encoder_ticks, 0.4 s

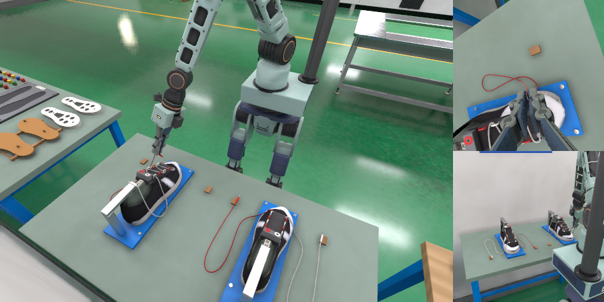R joints 17 32 -13 122 47 2 22, 473 -269 122, 32 -27 -91, -93 5 -35, 5. Torso joints 431. Base. Camera 892 206 698, -64 -30 -71, -44 90 2
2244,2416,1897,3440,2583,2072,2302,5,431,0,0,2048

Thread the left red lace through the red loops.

2202,2413,1939,3473,2665,1972,2405,0,431,0,0,2048
